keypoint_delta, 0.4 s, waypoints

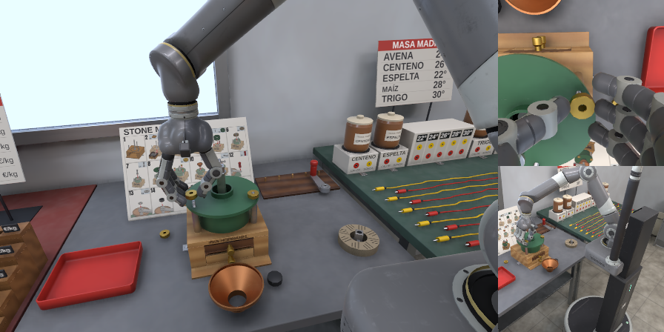R -144 325 545, -4 100 0, -99 -4 -14, 25, tips 0 -24 175, 30 20 177, 0 24 178, -30 20 177. Base. Camera 533, -1 44 90, 100 3 0

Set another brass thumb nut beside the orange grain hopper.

R494496463485500501517501497t500505498i500500500m500494498r500501500 B500500500
